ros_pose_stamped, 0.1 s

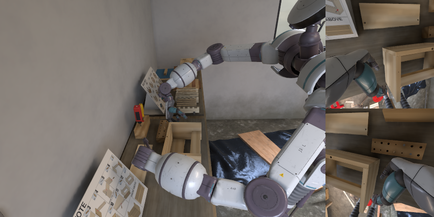R 610 -200 941, -78 51 -35, 42 2 -91, 41, tips 22 16 153, 21 101 155, 9 54 93. L 617 195 942, -80 -49 -35, -41 3 91, 41, tips 21 -15 153, 22 -101 155, 8 -54 93. Base. Camera 536 945 1704, 14 -86 -49, -99 -11 -9
right_pose: {position: {x: 0.6103, y: -0.1999, z: 0.9413}, orientation: {x: -0.669, y: -0.479, z: 0.206, w: 0.530}}
right_gripper: {position: 0.0413}
right_thumb: {thumb_x: 0.0217, thumb_y: 0.0156, thumb_z: 0.1530}
right_index: {index_x: 0.0213, index_y: 0.1005, index_z: 0.1545}
right_middle: {middle_x: 0.0087, middle_y: 0.0540, middle_z: 0.0925}
left_pose: {position: {x: 0.6170, y: 0.1949, z: 0.9420}, orientation: {x: 0.664, y: -0.483, z: -0.217, w: 0.529}}
left_gripper: {position: 0.0415}
left_thumb: {thumb_x: 0.0214, thumb_y: -0.0155, thumb_z: 0.1533}
left_index: {index_x: 0.0217, index_y: -0.1006, index_z: 0.1550}
left_middle: {middle_x: 0.0084, middle_y: -0.0541, middle_z: 0.0927}
base: {forward: 0.0000, left: 0.0000, turn_left: 0.000}

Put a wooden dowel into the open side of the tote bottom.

right_pose: {position: {x: 0.6097, y: -0.2091, z: 0.9678}, orientation: {x: -0.655, y: -0.570, z: 0.169, w: 0.466}}
right_gripper: {position: 0.0410}
right_thumb: {thumb_x: 0.0216, thumb_y: 0.0160, thumb_z: 0.1536}
right_index: {index_x: 0.0213, index_y: 0.1006, index_z: 0.1545}
right_middle: {middle_x: 0.0079, middle_y: 0.0540, middle_z: 0.0927}
left_pose: {position: {x: 0.6191, y: 0.1964, z: 0.9678}, orientation: {x: 0.637, y: -0.571, z: -0.182, w: 0.485}}
left_thumb: {thumb_x: 0.0215, thumb_y: -0.0156, thumb_z: 0.1532}
left_index: {index_x: 0.0222, index_y: -0.1006, index_z: 0.1550}
left_middle: {middle_x: 0.0092, middle_y: -0.0541, middle_z: 0.0928}
base: {forward: -0.0001, left: 0.0000, turn_left: 0.000}
